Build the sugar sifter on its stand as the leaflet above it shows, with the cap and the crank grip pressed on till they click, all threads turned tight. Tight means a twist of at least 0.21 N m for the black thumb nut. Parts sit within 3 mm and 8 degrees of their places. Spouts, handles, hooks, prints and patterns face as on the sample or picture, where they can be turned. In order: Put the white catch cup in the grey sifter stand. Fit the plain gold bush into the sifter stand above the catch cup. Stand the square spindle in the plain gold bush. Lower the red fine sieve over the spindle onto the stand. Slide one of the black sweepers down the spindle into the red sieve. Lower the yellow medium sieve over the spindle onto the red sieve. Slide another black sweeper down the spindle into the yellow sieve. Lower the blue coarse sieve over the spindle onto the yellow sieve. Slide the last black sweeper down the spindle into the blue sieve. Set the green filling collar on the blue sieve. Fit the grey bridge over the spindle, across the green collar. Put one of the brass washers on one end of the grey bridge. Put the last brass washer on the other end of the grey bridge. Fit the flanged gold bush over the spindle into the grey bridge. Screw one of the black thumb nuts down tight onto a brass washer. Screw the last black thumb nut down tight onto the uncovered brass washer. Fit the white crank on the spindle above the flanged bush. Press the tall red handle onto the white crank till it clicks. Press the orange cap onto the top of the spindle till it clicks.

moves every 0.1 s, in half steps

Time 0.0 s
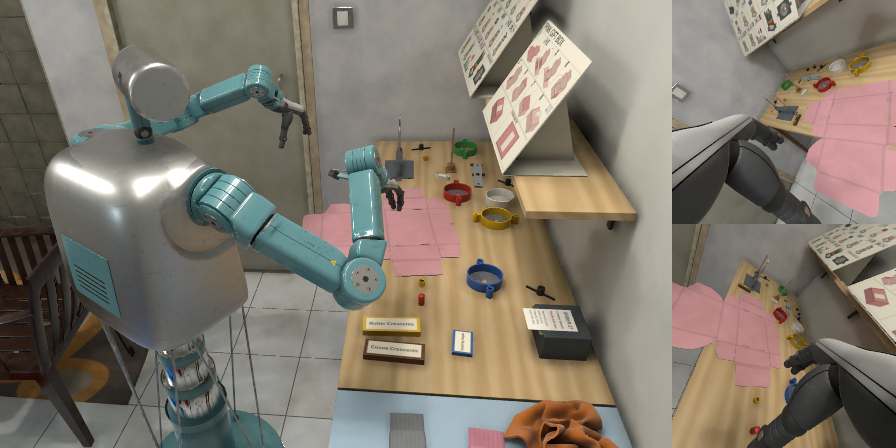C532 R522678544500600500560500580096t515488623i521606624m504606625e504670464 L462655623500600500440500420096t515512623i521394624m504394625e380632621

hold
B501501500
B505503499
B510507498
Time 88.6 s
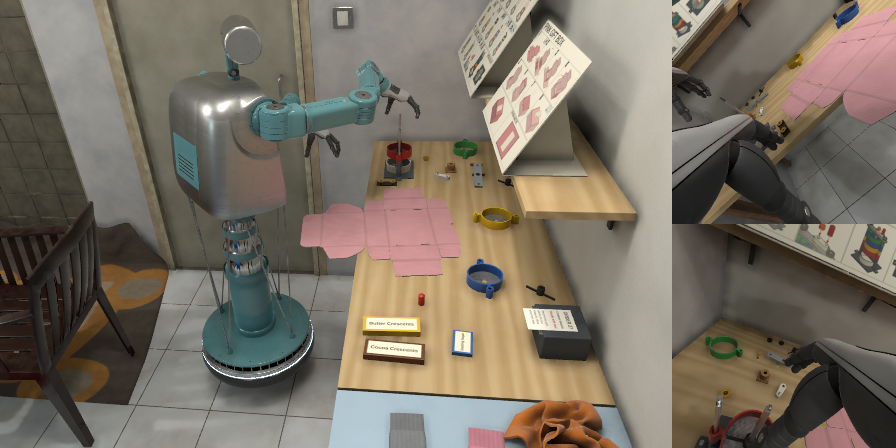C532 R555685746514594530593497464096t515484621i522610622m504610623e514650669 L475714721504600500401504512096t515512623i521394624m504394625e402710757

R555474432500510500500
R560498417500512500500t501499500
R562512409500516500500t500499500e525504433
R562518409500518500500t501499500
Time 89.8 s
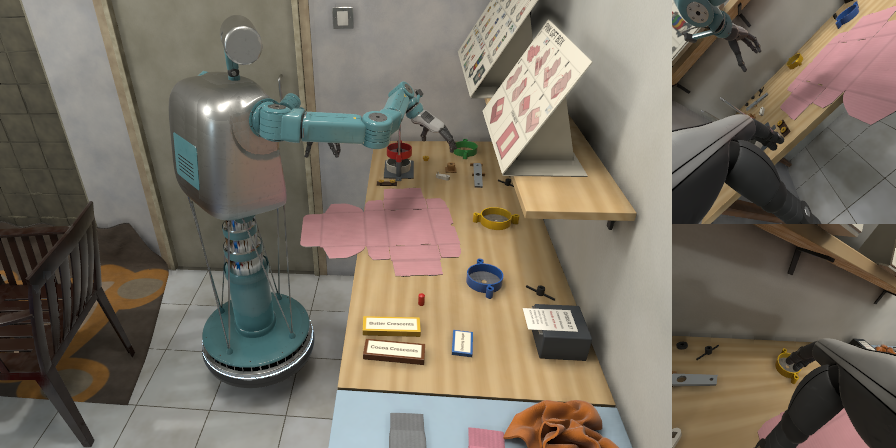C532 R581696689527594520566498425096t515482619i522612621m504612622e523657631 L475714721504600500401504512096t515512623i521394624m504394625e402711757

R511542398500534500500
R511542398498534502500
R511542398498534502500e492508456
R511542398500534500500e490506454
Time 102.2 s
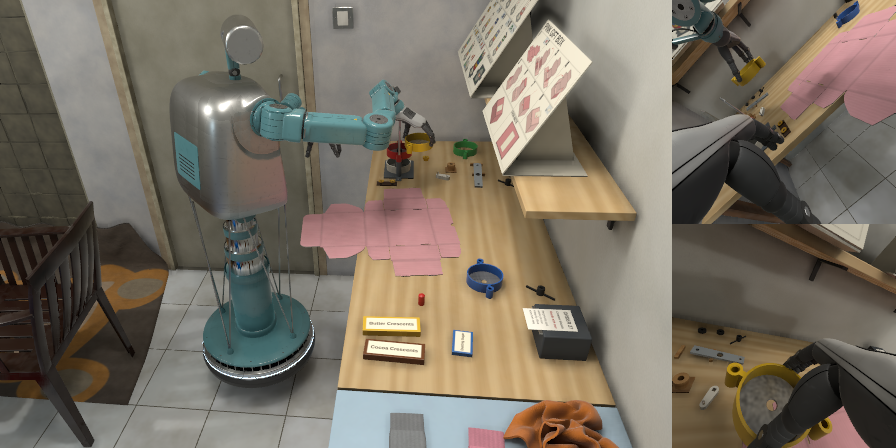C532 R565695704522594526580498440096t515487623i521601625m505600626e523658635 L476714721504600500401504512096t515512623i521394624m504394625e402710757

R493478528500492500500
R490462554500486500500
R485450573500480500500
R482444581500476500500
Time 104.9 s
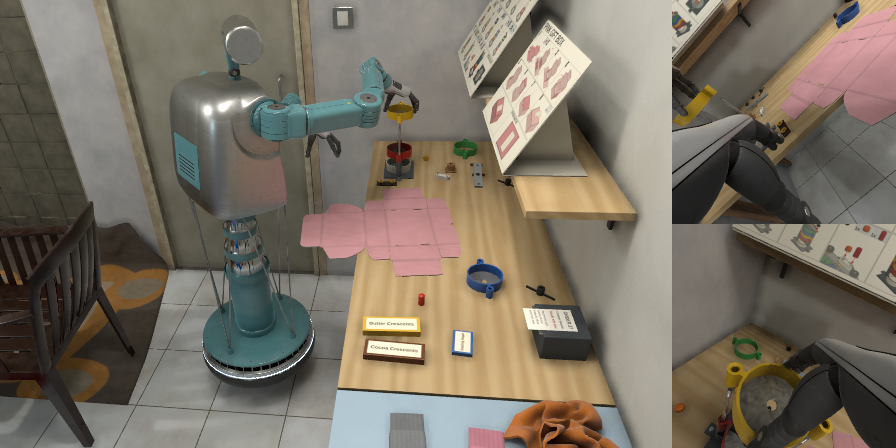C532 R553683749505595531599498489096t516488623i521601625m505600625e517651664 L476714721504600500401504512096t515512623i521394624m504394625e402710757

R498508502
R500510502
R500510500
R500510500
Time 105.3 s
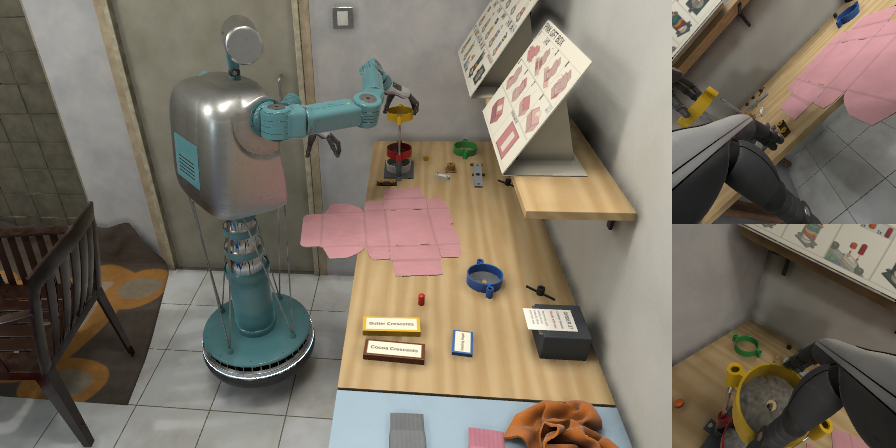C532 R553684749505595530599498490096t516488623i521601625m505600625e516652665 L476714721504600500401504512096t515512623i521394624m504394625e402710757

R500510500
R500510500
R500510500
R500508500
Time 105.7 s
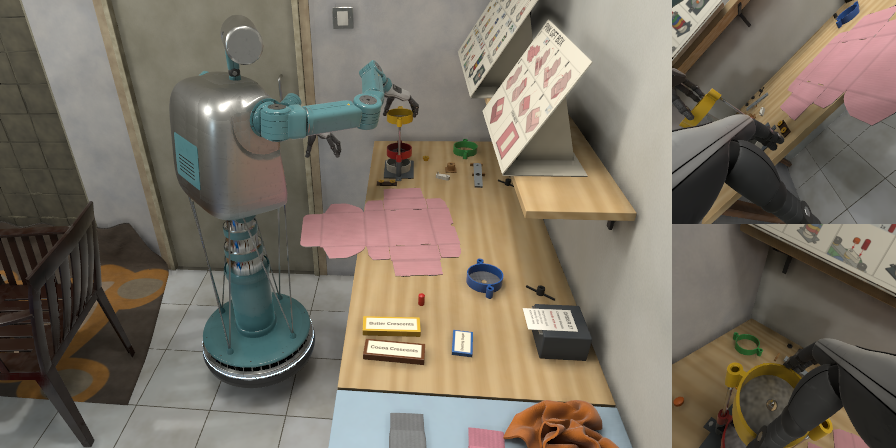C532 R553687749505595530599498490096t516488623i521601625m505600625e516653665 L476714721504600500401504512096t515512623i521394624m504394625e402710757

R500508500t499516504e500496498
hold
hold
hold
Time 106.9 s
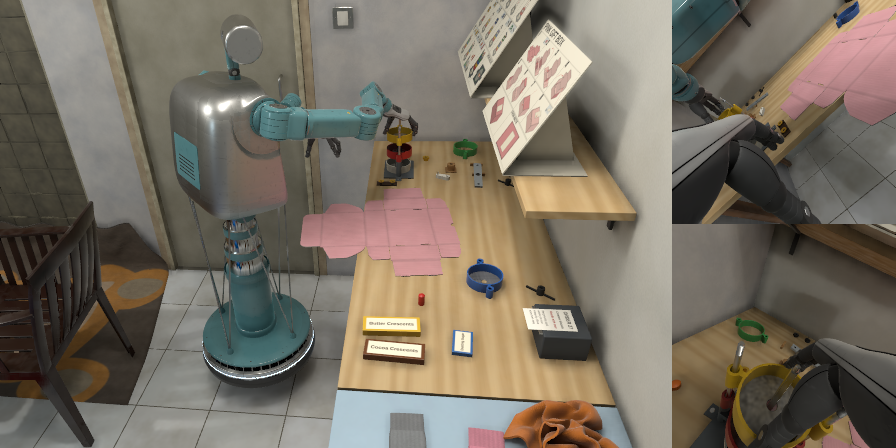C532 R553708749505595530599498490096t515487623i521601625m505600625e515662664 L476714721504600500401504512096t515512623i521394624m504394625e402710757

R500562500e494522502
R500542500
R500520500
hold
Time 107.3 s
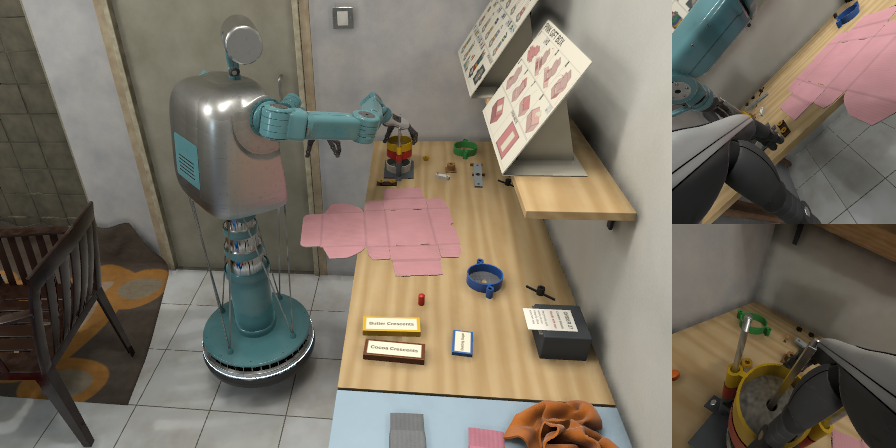C532 R553715749505595530599498490096t515487623i521601625m505600625e514666664 L476714721504600500401504512096t515512623i521394624m504394625e402710757

R500502500
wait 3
Rt500508502i500495501m500497500
Rt500501500i500499500m500499500
Rt500499500i500501500m500501500
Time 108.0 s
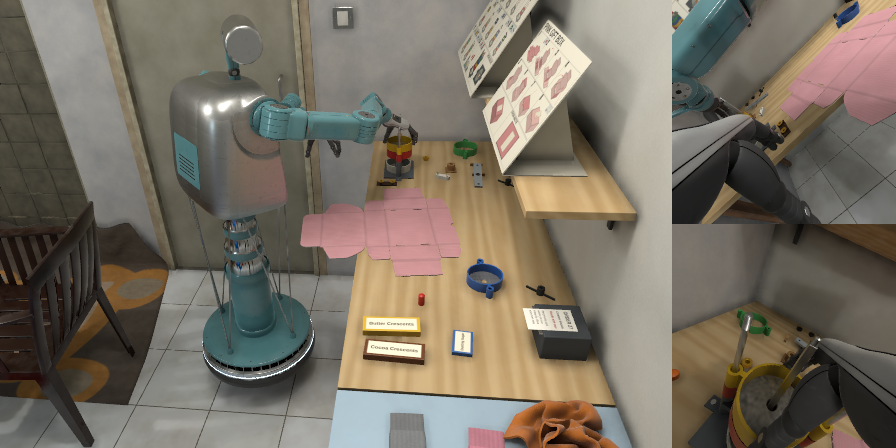C532 R553715749505595530599498490096t515486622i521601625m504600625e514666664 L476714721504600500401504512096t515512623i521394624m504394625e402710757

Rt500499499i500502500m500502500
Rt500498499i500502500m500503500
Rt500497499i500502499m500503500
Rt500494497i500507496m500509497
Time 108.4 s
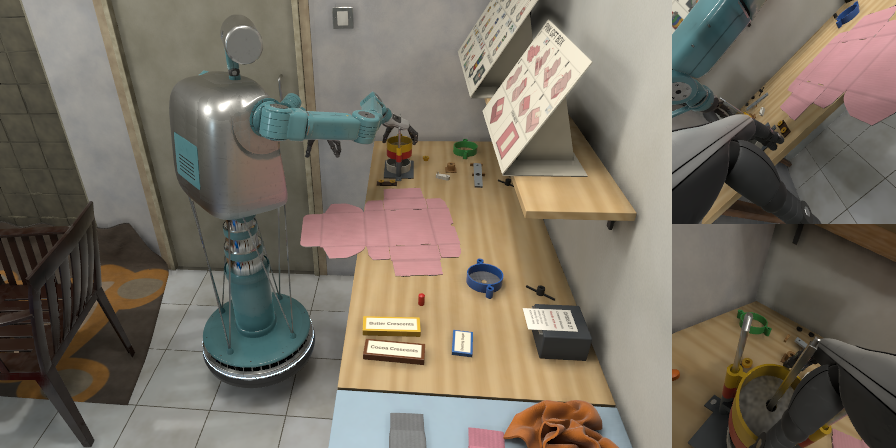C532 R553715749505595530599498490096t515484621i521603625m504603625e514666664 L476714721504600500401504512096t515512623i521394624m504394625e402710757

Rt500498498
Rt500500499
hold
Rt502501501
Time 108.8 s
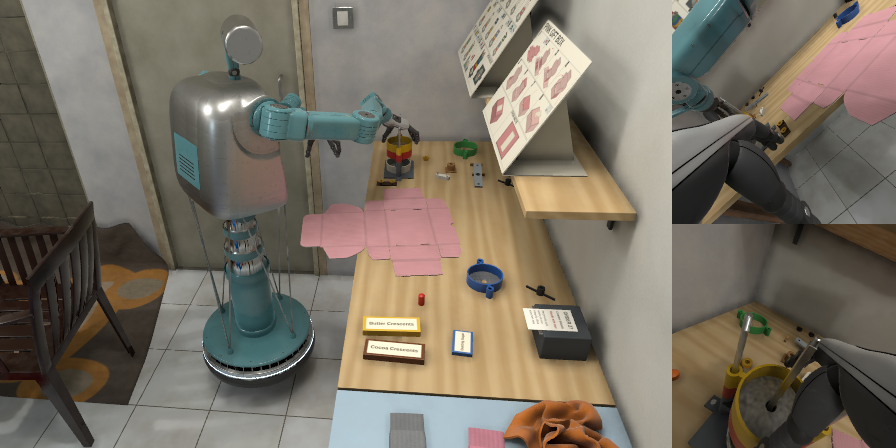C532 R553715749505595530599498490096t515482620i521606624m504611622e514666664 L476714721504600500401504512096t515512623i521394624m504394625e402710757

hold
R500490500
R500470500t499500500
R500444500
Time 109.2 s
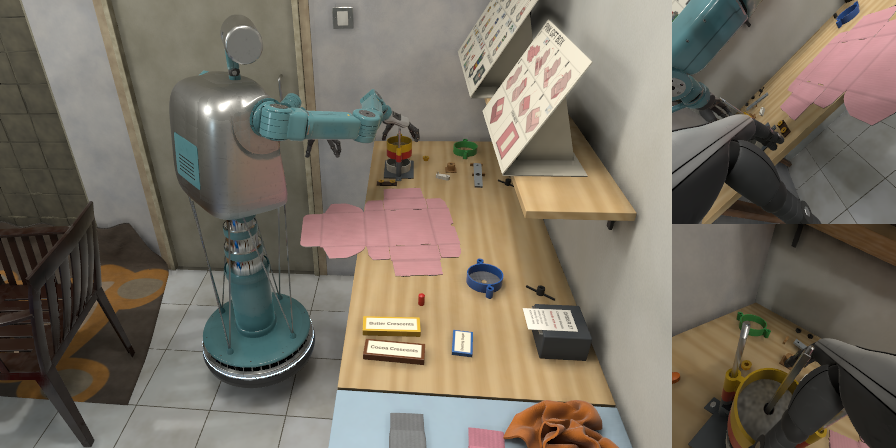C532 R553711749505595530599498490096t516483621i521607624m504611622e514665664 L476714721504600500401504512096t515512623i521394624m504394625e402710757

R500422500
R500408500
R500402500
R500412500e506452504
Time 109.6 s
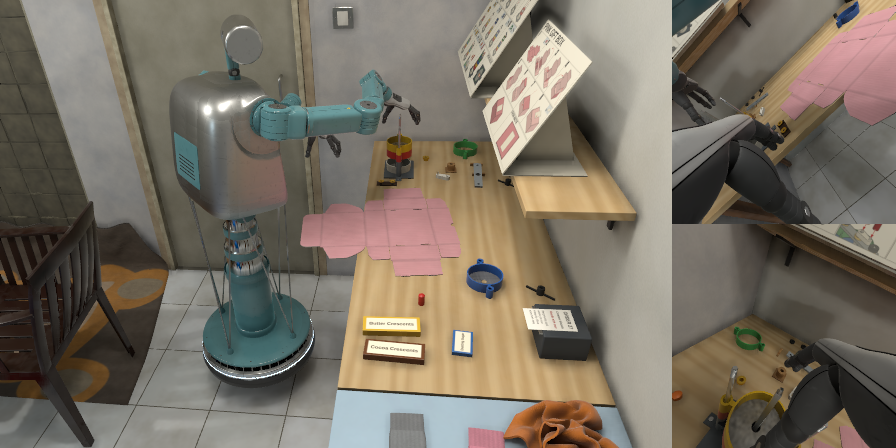C532 R553692749505595530599498490096t516483621i521607624m504611622e516657664 L476714721504600500401504512096t515512623i521394624m504394625e402710757

R498432500e504458504
R500458500
R500480500
hold
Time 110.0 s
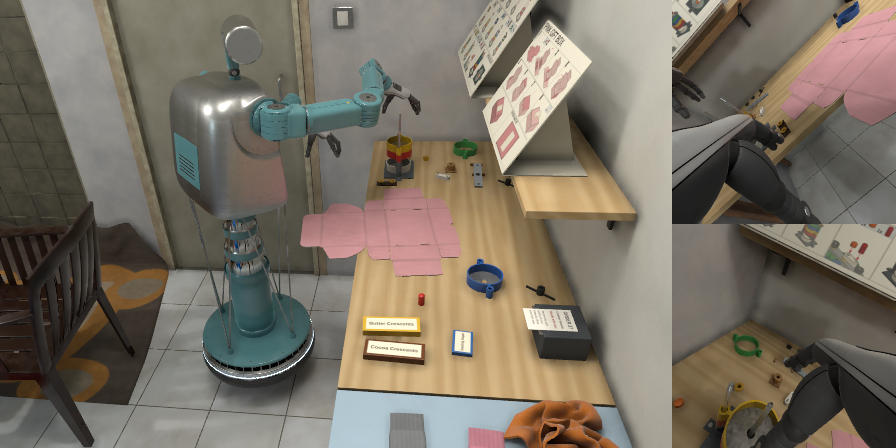C532 R553685749505595530599498490096t516483621i521607624m504611622e516651665 L476714721504600500401504512096t515512623i521394624m504394625e402710757

hold
hold
R500482500 L499500514t500495501i500505501m500506500e495490522
R500462500 L500500534t500489501i500511501m500511500e490482544
R500452502 L501500562t500489501i500512501m500512500e478480553
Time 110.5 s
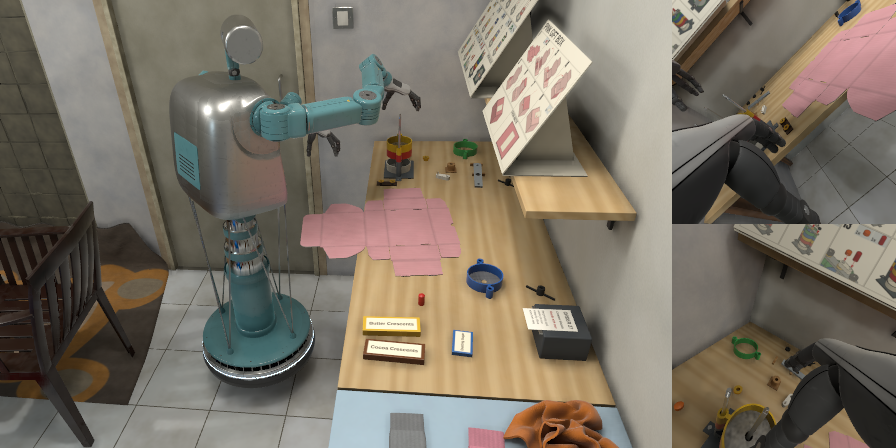C532 R553680749505595530599498490096t516483621i521607624m504611622e516649665 L476714726504600500401504512087t515504624i521403626m504402625e401708761

R500456502 L500502582t500488500i500512500m500512500e468482553
R500470500 L500502594t500488500i500511500m500512500
L502500592t500488500i500511500m500512500
L501500572t500488500i500511500m500512500
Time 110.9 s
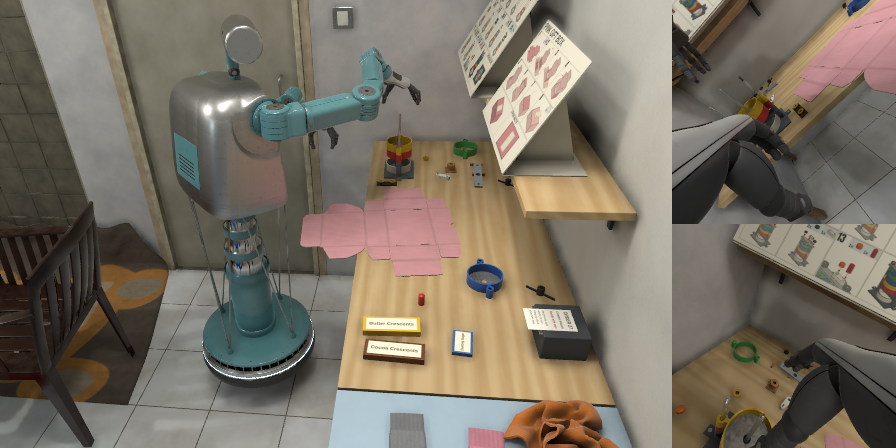C532 R553675749505595530599498490096t516483621i521607624m504611622e516646666 L476715744504600500401504512058t515490625i521418626m504417625e394705771

L500500546t500489500i500511500m500512500
L501500522t500490500i500512500m500512500
L502500508t500491500i500506500m500505500
Lt500497500i500505500m500504500
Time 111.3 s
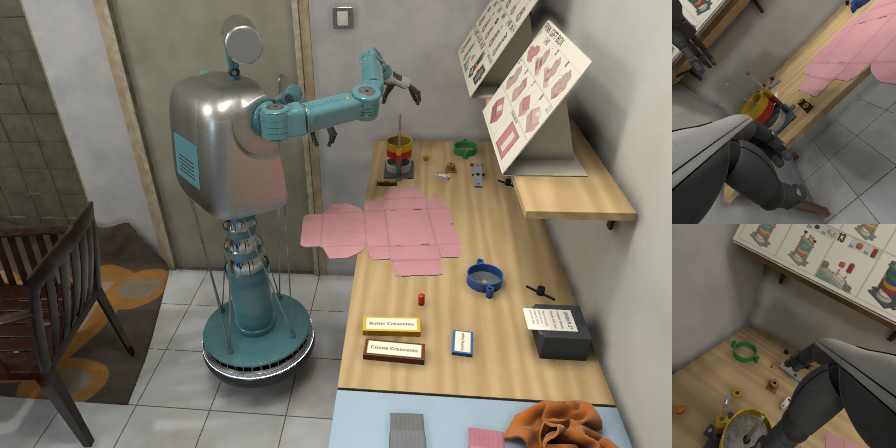C532 R553675749505595530599498490096t516483621i521607624m504611622e516646666 L476715749504600500401504512034t515478625i521429626m504429625e392703774

Lt500497500
Lt500496499i500505499m500503499
Lt500498500i500500499m500501500 B501500499
Li500499500 B501501495
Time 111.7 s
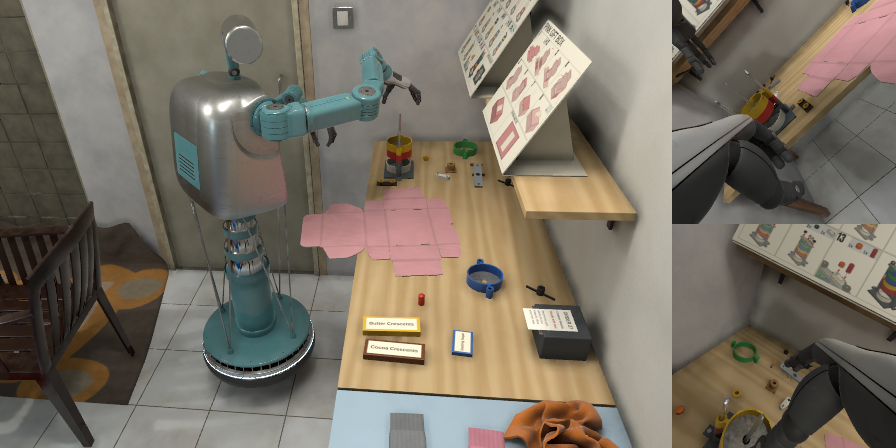C532 R553675748505595530599498489096t516483621i521607624m504611622e516646666 L476715749504600500401504512028t515475624i521432625m504431625e392703774

B501502490
B501504484
B501505479
Ri500504498 B502506474
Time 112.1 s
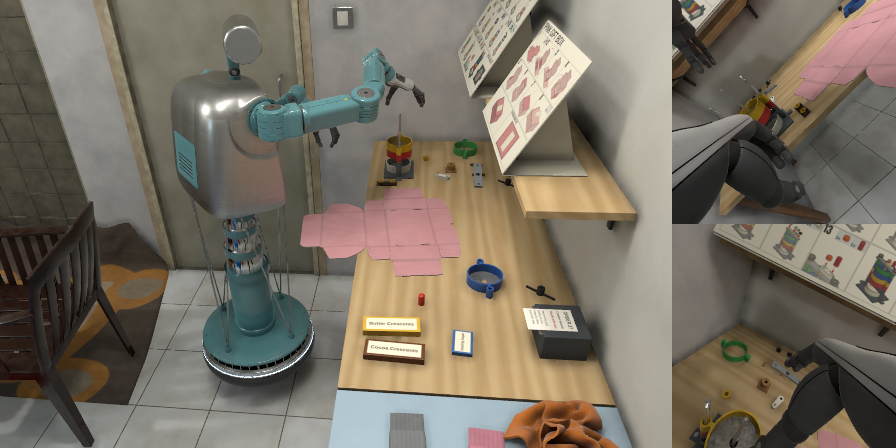C532 R556675742506595530599498484096t516483621i521607624m504611622e515646662 L480715746504600500402504518030t515475625i521431625m504431625e396703776

B502506469
L500500500 B503508464
B503509459
B503510455
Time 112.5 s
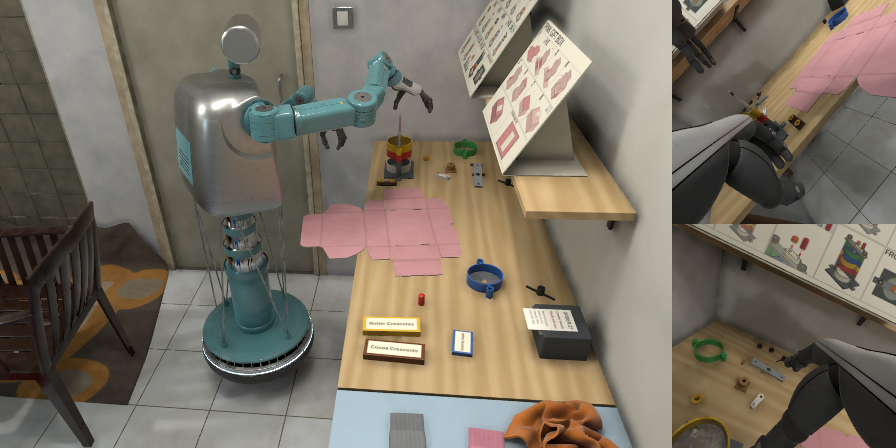C532 R563675727510595529596498473096t515483621i521607624m504611622e513646652 L487715740504600499404504529030t515475625i521431625m504431625e407703779

B504511450
B505512446
B505512442
B505513438
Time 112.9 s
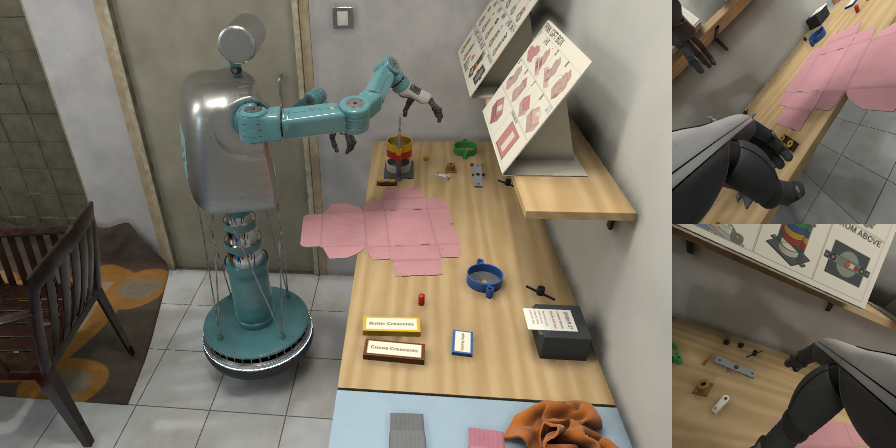C532 R568675703514595527590498457096t515483621i521607624m504611622e507646639 L496715729503600499411504545030t515475625i521431625m504431625e423703781

B505514434
B505515431
B506515428
B506516426
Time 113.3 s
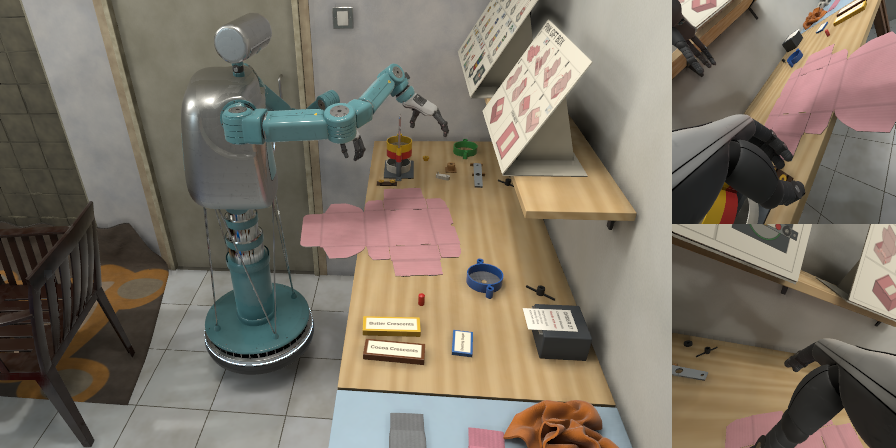C532 R570675673520595523579498438096t515483621i521607624m504611622e496646623 L505715714503600498422504563030t515475625i521431625m504431625e444703780

B506516423
B507517421
B507517419
B507517418
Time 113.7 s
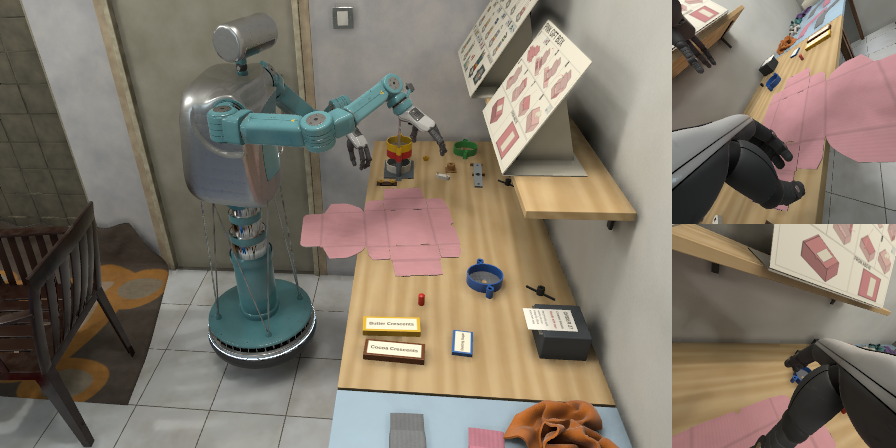C532 R563675639525595517561498421096t515483621i521607624m504611622e480646609 L510715694502600497440503580030t515475625i521431625m504431625e467703773

B507518417
B507518416
B507518415
B507518415
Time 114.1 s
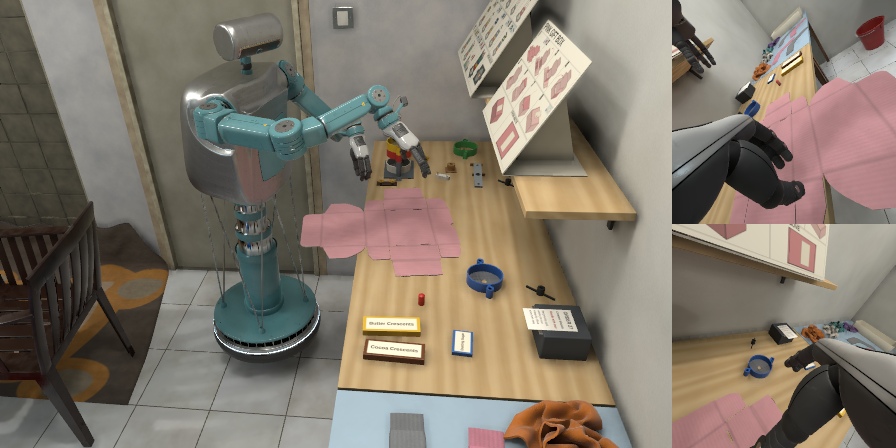C532 R548675605529595510539498408096t515483621i521607624m504611622e460646598 L511715673502600497463503593030t515475625i521431625m504431625e490703761

B507518415
B507518416
B507518417
B507517418
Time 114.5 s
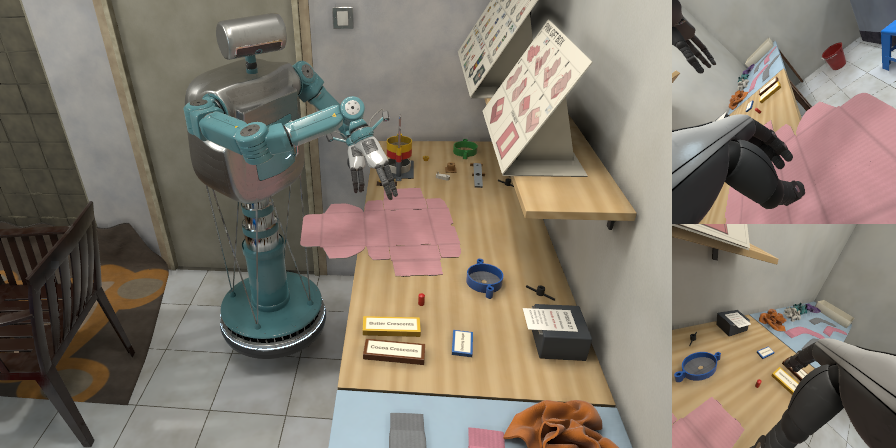C532 R524675578530595503514498401096t515483621i521607624m504611622e437646593 L506715652501600497488503599030t515475625i521431625m504431625e508703742

B507517419
B506517421
B506516424
B506516427
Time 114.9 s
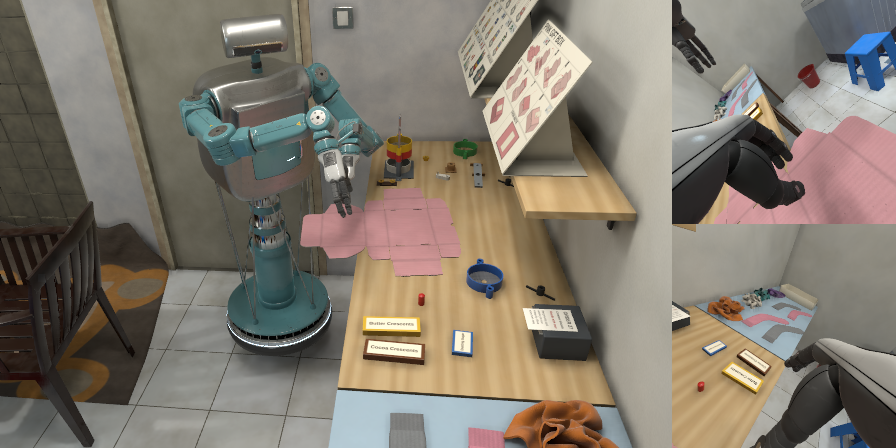C532 R496675558530595495490498401096t515483621i521607624m504611622e416646594 L496715635500600496512504599030t515475625i521431625m504431625e520703721

B506515429
B506514432
B505514435
B505513439
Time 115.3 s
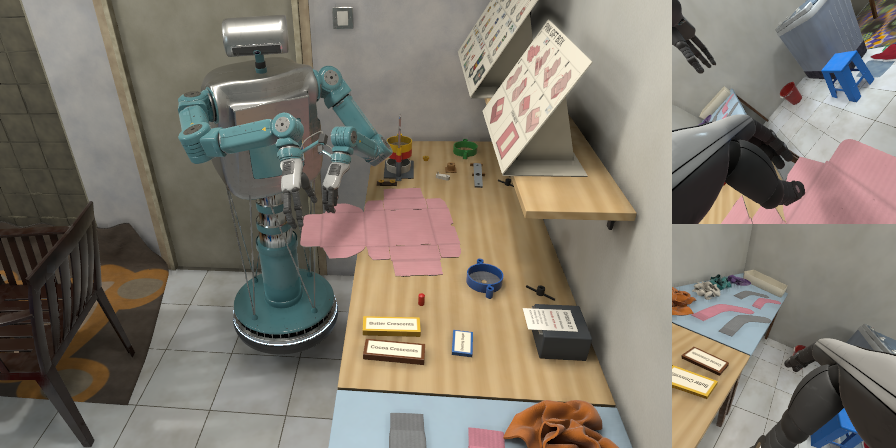C532 R469675546528595489470498405096t515483621i521607624m504611622e397646598 L485715622499600497532503595030t515475625i521431625m504431625e527703701

B504512443
B504512447
B504511451
B504509456
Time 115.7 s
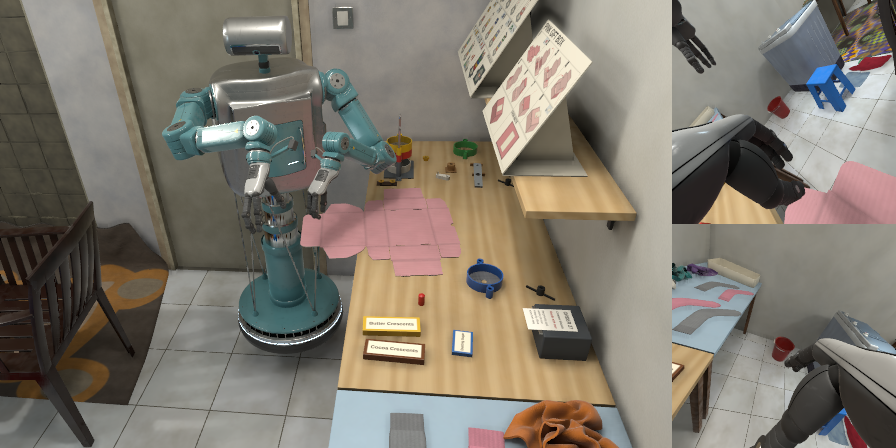C532 R448675542526595485455498411096t515483621i521607624m504611622e384646605 L475715613499600497547504588030t515475625i521431625m504431625e529703685

B503508461
B502508465
B502507470
B502505475
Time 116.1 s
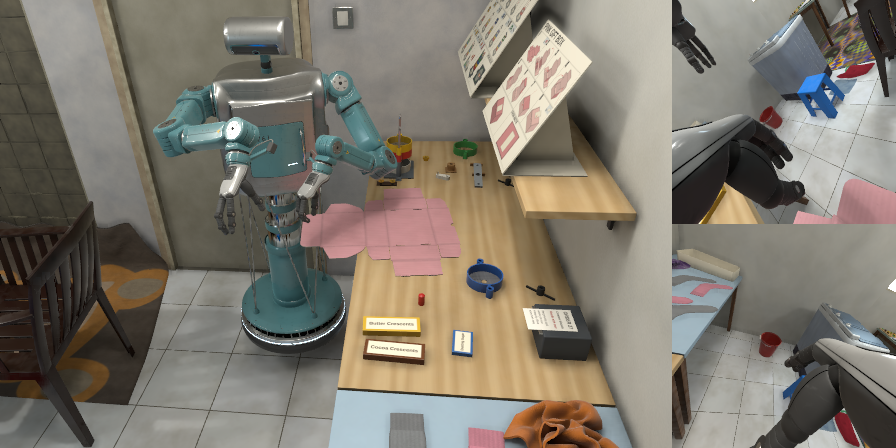C532 R433675541525595482446498416096t515483621i521607624m504611622e376646610 L468715609498600497555504583030t515475625i521431625m504431625e528703674

B501504480
B501503486
B501502491
hold
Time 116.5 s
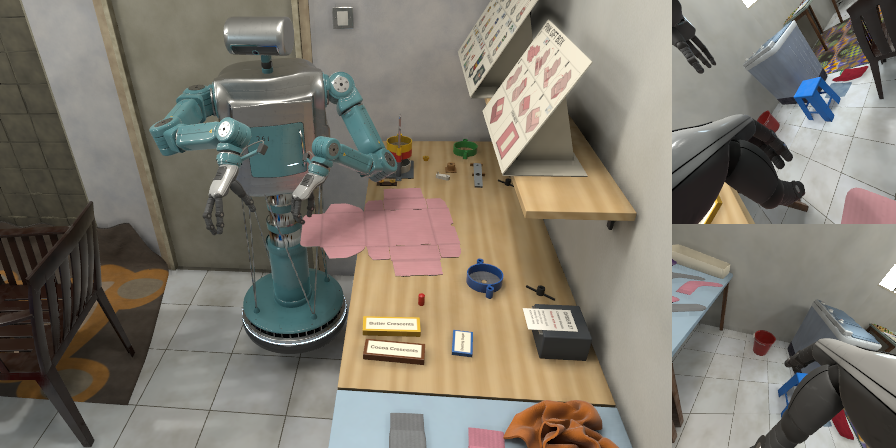C532 R428675541524595481443498418096t515483621i521607624m504611622e373646613 L465715608498600497559504581030t515475625i521431625m504431625e528703669

hold
hold
hold
Le476518509
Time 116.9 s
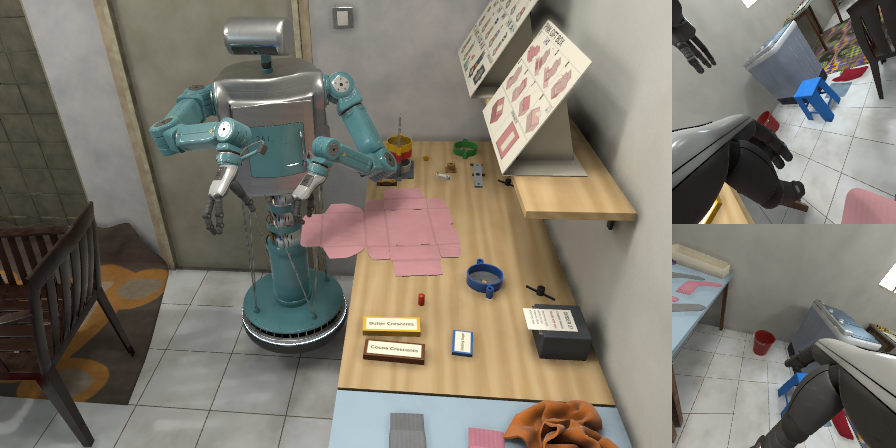C532 R428675540524595481443498418096t515483621i521607624m504611622e373646613 L465715608498600497559504581030t515475625i521431625m504431625e528703669

Le447536518
Le431542521
Le425538521
Le421532520
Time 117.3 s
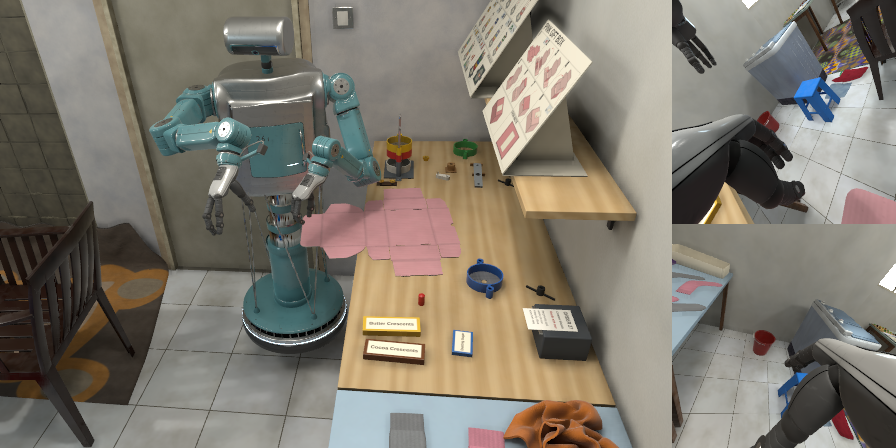C532 R428675540524595481443498418096t515483621i521607624m504611622e373646613 L465715608498600497559504581030t515475625i521431625m504431625e515711673

Le419526518
Le435518513
hold
hold
